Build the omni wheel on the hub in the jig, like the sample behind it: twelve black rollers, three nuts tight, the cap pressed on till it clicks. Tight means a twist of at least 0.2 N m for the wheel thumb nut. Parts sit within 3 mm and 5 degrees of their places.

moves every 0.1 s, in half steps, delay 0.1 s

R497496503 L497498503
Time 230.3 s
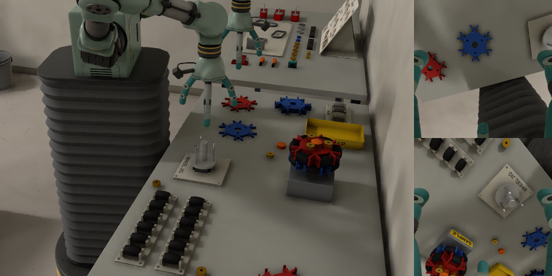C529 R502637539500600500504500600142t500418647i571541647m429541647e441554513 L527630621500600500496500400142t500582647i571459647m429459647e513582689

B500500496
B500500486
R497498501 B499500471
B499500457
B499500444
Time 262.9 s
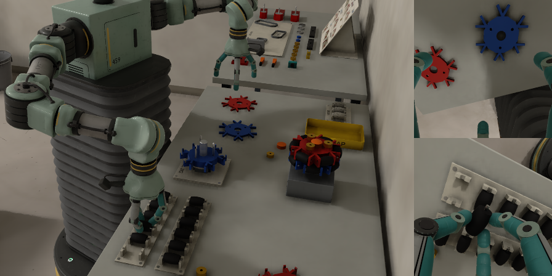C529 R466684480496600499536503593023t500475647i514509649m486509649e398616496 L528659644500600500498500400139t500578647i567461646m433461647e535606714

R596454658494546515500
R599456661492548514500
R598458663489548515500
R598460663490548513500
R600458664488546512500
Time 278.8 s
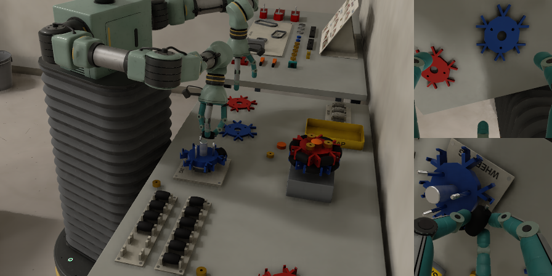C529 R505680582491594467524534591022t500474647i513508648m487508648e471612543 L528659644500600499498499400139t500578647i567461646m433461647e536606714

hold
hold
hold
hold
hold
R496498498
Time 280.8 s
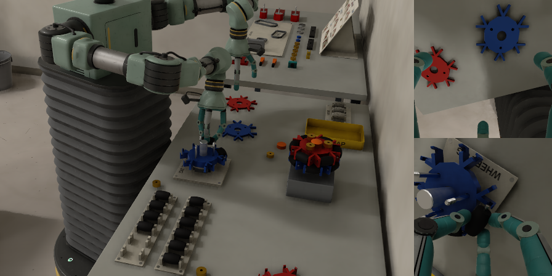C529 R504684580492594467524534591022t500474647i513508648m487508648e471615543 L528659644500600499498499400139t500578647i567461646m433461647e536606714

R497514501
R496512500
R496510500
hold
hold
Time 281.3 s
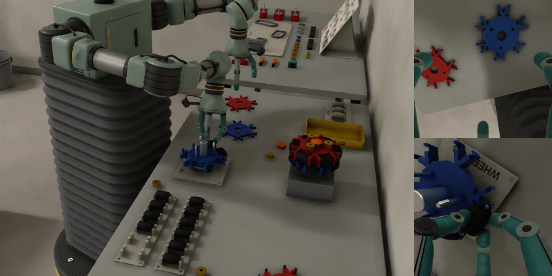C529 R504686580492594467524534591022t500474647i513508648m487508648e471617543 L528659644500600499498499400139t500578647i567461646m433461647e536606714

R498500499
hold
hold
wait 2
Rt500494499i504502500m496502500
Rt500495499
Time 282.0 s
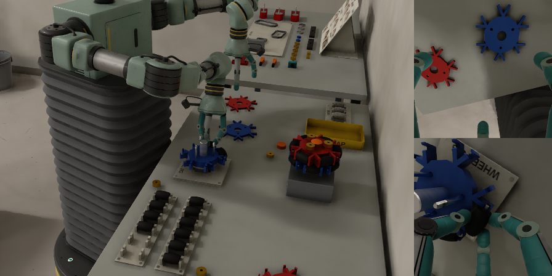C529 R504687580492594467524534591022t500474647i513509648m487509648e471617543 L528659644500600499498499400139t500578647i567461646m433461647e536606714

Rt500496498
Rt500493499i504502500m496502500
Rt500495501i501501500m499501500
Rt500497501i501500499m499500499
Rt500500501
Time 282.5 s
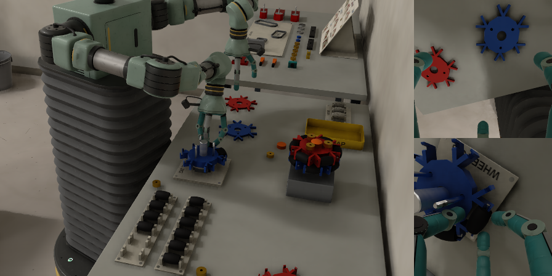C529 R504687580492594467524534591035t500465647i517511647m483511647e471617543 L528659644500600499498499400139t500578647i567461646m433461647e536606714

Rt500501500
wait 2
R497492501
R497484503
R498468506
R497452503
R492436492503500499500
R486428477
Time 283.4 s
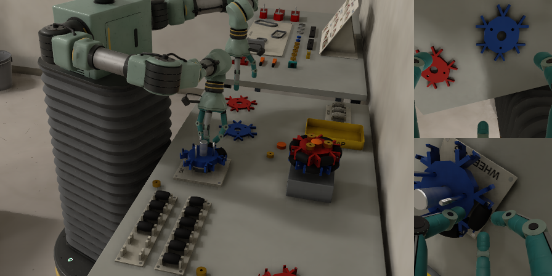C529 R504684581492594467524534591035t500466647i518511647m482511647e471615543 L528659644500600499498499400139t500578647i567461646m433461647e536606714

R474426448505500498500
R460432420510500498500
R446448386512500497500
R433466359515500495500
R426486341517500496500
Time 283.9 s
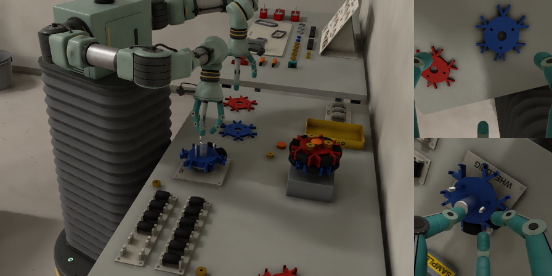C529 R500672571493595471524530592035t500466647i518511647m482511647e463606532 L528659644500600499498499400139t500578647i567461646m433461647e536606714

R421500332517500496500
R418512329519500497500
R417520326519500497500
R417528326519500497500
R417534326518500494500
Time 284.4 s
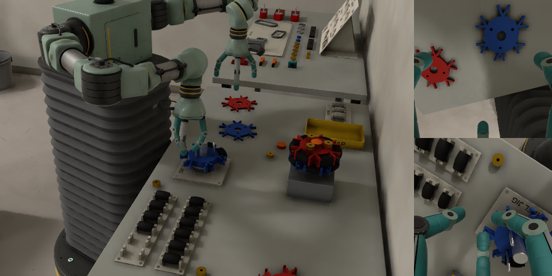C529 R487672541496598482524519595035t500466647i518511647m482511647e435608507 L528659644500600499498499400139t500578647i567461646m433461647e535606714

R417538326518500494500
R420540330518500494500
R424542340515500495500
R432546357512500497500
R445548383510500498500
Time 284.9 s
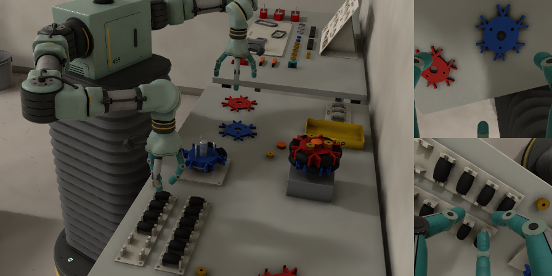C529 R472679509498600494525506597035t500466647i518511647m482511647e405613497 L528659644500600499498499400139t500578647i567461646m433461647e535606714

R456552408508500497500
R471554440505500498500
R481554464
R489550485
R493542495
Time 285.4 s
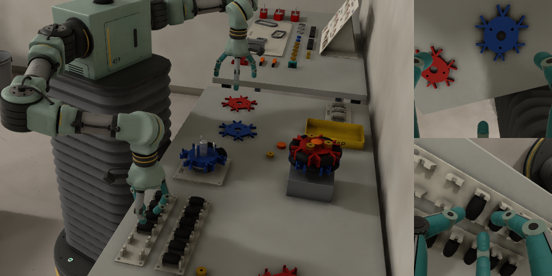C529 R464689492500600500524500597035t500466647i518511647m482511647e395618496 L528659644500600499498499400139t500578647i567461646m433461647e535606714

R498532499
R499520502
hold
R499504502
hold
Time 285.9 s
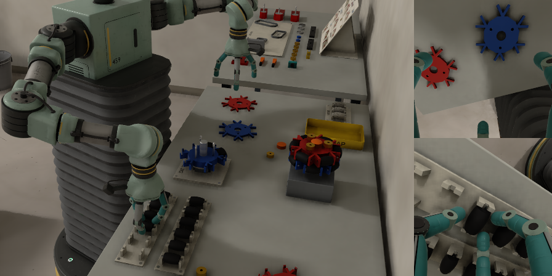C529 R464696491500600500524500597035t500466647i518511647m482511647e395621496 L528659644500600499498499400139t500578647i567461646m433461647e535606714

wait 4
R498496504
R500496504
hold
hold
hold
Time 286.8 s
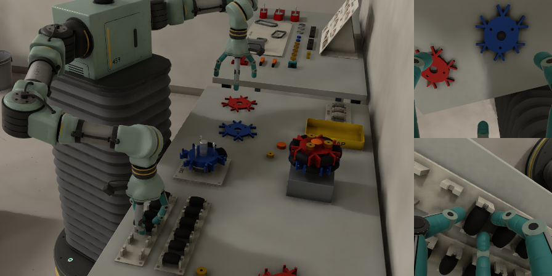C529 R464696491500600500525500597035t500466647i518511647m482511647e395621496 L528659644500600499498499400139t500578647i567461646m433461647e535606714

hold
Rt500507501i497498501m503498501
hold
Rt500507500i497498500m504498500
Rt500509499i495497499m505497499
Rt500511498i495497499m505497499
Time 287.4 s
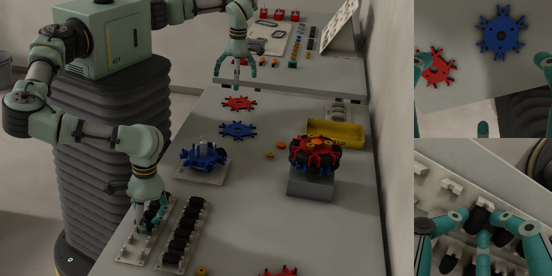C529 R464696491500600500525500597026t500471648i515509648m485509648e395621496 L528659644500600500498499400139t500578647i567461646m433461647e535606714

Rt500512497i495497499m504497499
Rt500514495i495496498m506496498
Rt500514495i494494497m506494497
Rt500515494i494493496m507493496
Ri494492496m506492496
Ri495491496m505491496
Rt500515494i495490496m505490496
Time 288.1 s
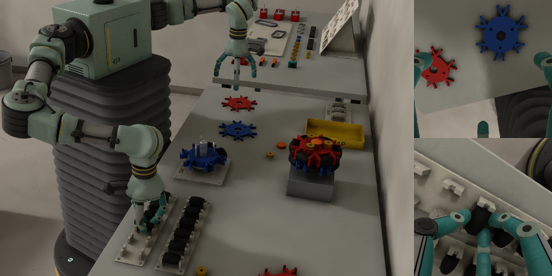C529 R464696491500600499525500597022t500474648i513508648m488508648e395621496 L528659644500600500498500400139t500578647i567461646m433461647e535606714

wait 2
R498496504
R498492504
R498482504
R500468506
R502452520499494497500
R507442540497486497500
R514440575493474495500
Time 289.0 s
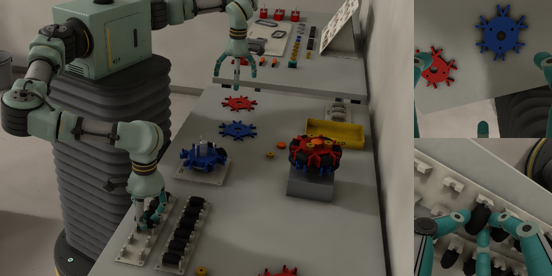C529 R464692492500600500524500597022t500474648i513508648m488508648e395620496 L528659644500600500498500400139t500578647i567461646m433461647e535606714

R523442610490462492500
R531452643487452490500
R536460667485444489500
R537466680482440490500
R538468688480438491500
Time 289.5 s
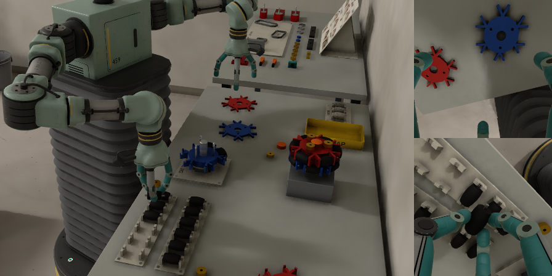C529 R469683511506600494501506600022t500474648i513508648m488508648e398616496 L528659644500600500498500400139t500578647i567461646m433461647e535606714

R537472689479436493500e640480529
R539476690479436493500e663472545
R539480690476436494500e682472563
R538488688476438494500e691476587
R537496676476442496500e688480605
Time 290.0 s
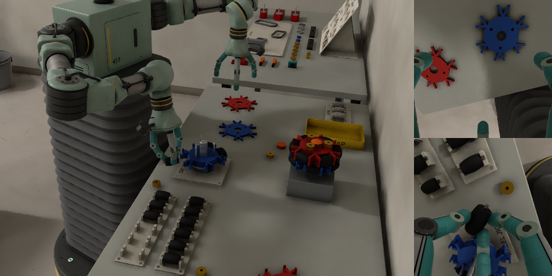C529 R477678546515598484462520590022t500474648i513508648m488508648e423612502 L528659644500600500498500400139t500578647i567461646m433461647e536606714

R535506658477446497500
R533516622481456499500
R529522586487468499500
R522524546492480499500
R514522519
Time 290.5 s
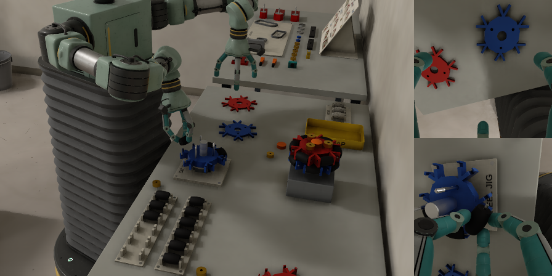C529 R485679573523594477436533569022t500474648i513508648m488508648e454609521 L528659645500600499498499400139t500578647i567461646m433461647e536606714

R507514503
hold
hold
hold
hold
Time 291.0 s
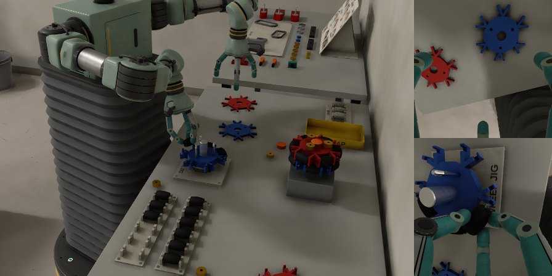C529 R487682576524594476433534566022t500474648i513508648m488508648e457611524 L528659644500600499498499400139t500578647i567461646m433461647e536606714

hold
hold
R496498498
hold
R496498498
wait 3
R496500498
R497504501
R497508501
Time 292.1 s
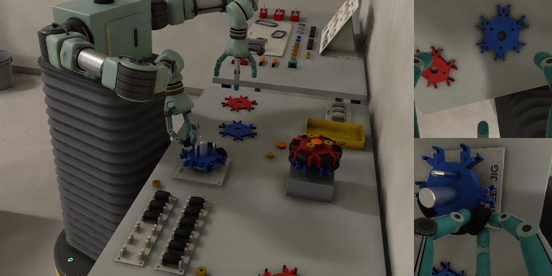C529 R487683575525594476433534566022t500474648i513508648m488508648e456611523 L528659644500600499498499400139t500578647i567461646m433461647e536606714

R497510501
R497512501501500498500
R496514498
R496514498
R496514498
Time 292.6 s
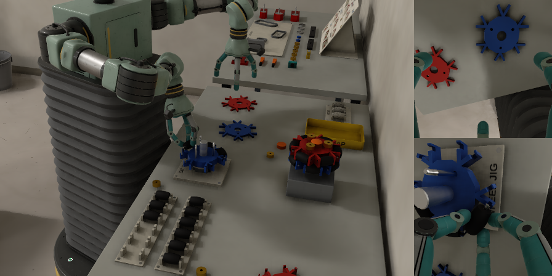C529 R487685576525594477433534566022t500474648i513508648m488508648e456613523 L528659644500600499498499400139t500578647i567461646m433461647e536606714

R498510499
R497508501
hold
hold
hold
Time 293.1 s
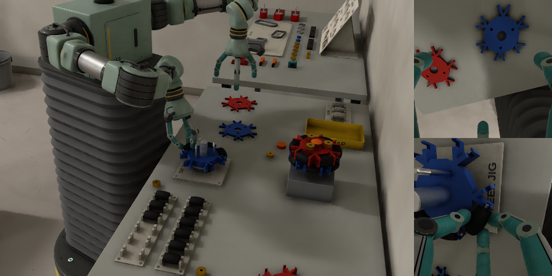C529 R487687576525594477433534566022t500474648i513508648m488508648e456615523 L528659644500600499498499400139t500578647i567461646m433461647e536606714

hold
Rt500494499i504502500m496502500
Rt500495499
Rt500496498
Rt500493499i504502500m496502500
Rt500495501i502501500m498501500
Rt500498501i501500499m499501499
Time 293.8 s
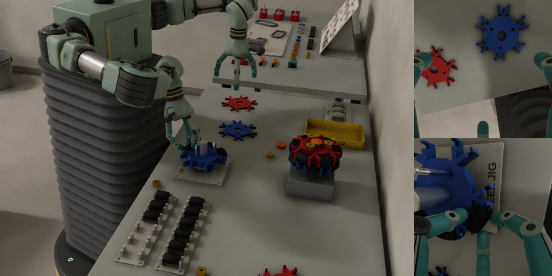C529 R487687576525594477433534566031t500468646i517510648m484510648e456615524 L528659644500600499498499400139t500578647i567461646m433461647e536606714

Ri500500499m499500499
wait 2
R496490500
R495482502
R492460503
R490440502499498502500
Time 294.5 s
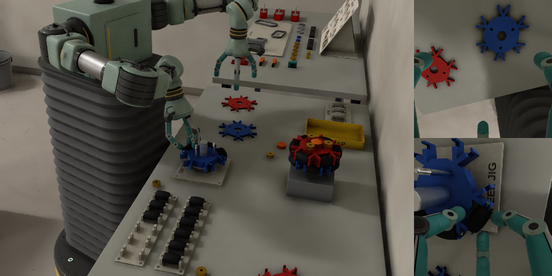C529 R487687576525594477433534566035t500465647i518510647m482510647e456614524 L528659644500600499498499400139t500578647i567461646m433461647e536606714

R486422492498486506500
R484414476495470511500
R479422448493444521500
R475440420490418528500
R470466396490396533500
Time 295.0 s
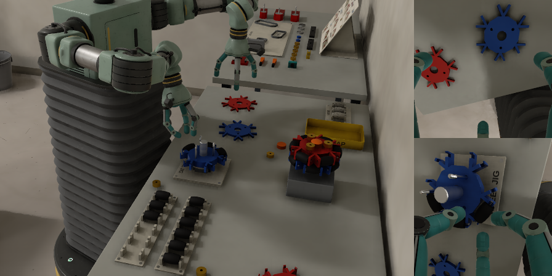C529 R485674573524595478424532557035t500465647i518510647m482510647e453604520 L528659644500600499498499400139t500578647i567461646m433461647e536606714

R468490380492380536500
R468510376493372536500e373460431
R468524376494370534500e383466444
R470534377496370531500e395476456
R469540378499372528500
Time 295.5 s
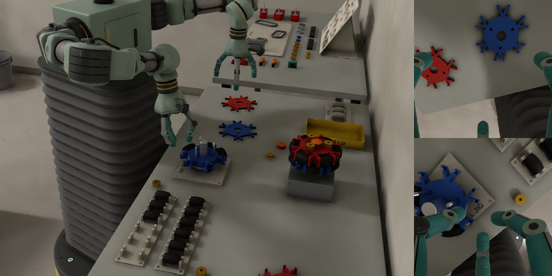C529 R479672553514598487402513488035t500465647i518510647m482510647e431594507 L528659644500600499498499400139t500578647i567461646m433461647e535606714

R468544380503374525500
R470546381504376521500
R470548385506380518500
R473548400506394516500
R478546419506414511500
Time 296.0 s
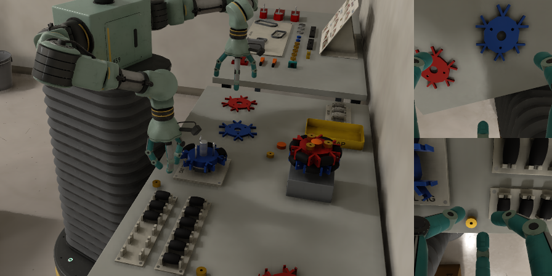C529 R474680531505600496440500420035t500465647i518510647m482510647e415593501 L528659644500600499498499400139t500578647i567461646m433461647e535606714

R485538448503440508500
R489528469503464503500
R495516487
R496508494
hold
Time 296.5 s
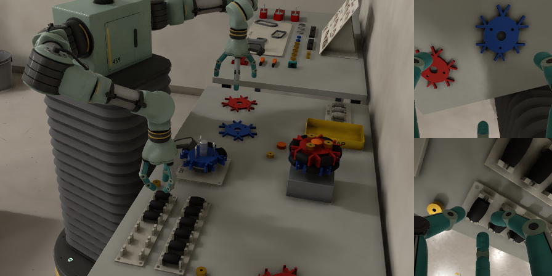C529 R471688520500600500476500403035t500465647i518510647m482510647e411596499 L528659644500600499498499400139t500578647i567461646m433461647e535606714

hold
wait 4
R498496504
hold
hold
R499498502
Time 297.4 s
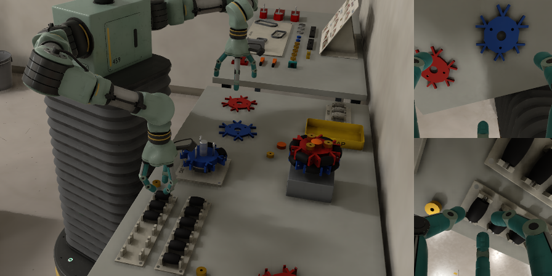C529 R471688520500600500477500403035t500465647i518510647m482510647e411597499 L528659644500600499498499400139t500578647i567461646m433461647e535606714

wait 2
R499504502
R499512502500502500500
R500526500
R498536499500504500500
R498536499e512538498
